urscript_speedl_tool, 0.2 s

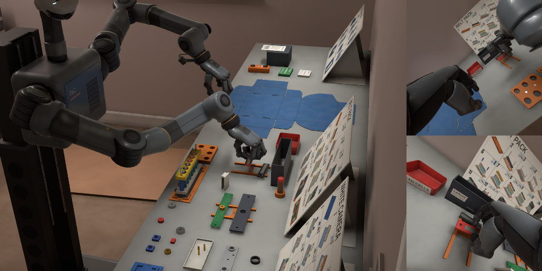R 131 905 1516, 1 100 0, 91 -1 -42, 6, tips 17 30 108, 25 60 109, 6 44 68, -13 40 60. L 31 778 1755, 1 100 -1, -93 1 36, 20, tips 17 -28 124, 25 -65 125, 6 -65 125, -13 -40 67. Base. Camera 1789, -1 47 88, 100 3 0

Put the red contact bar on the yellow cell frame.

speedl(in_tool([-0.039, -0.054, -0.097, 0.00, 0.00, 0.00]), a=5) # right
rq_move(255) # right
set_thumb([0.000, 0.006, -0.004]) # right
set_index([0.000, 0.000, 0.000]) # right
set_middle([0.000, 0.000, -0.007]) # right
set_ring([0.000, 0.000, 0.000]) # right
speedl(in_tool([0.000, 0.000, 0.000, 0.00, 0.00, 0.00]), a=5) # left
rq_move(200) # left
set_thumb([0.000, 0.000, 0.000]) # left
set_index([0.000, 0.000, 0.000]) # left
set_middle([0.000, 0.000, 0.000]) # left
set_ring([0.000, 0.000, 0.000]) # left
set_base([0.000, 0.000, 0.00])
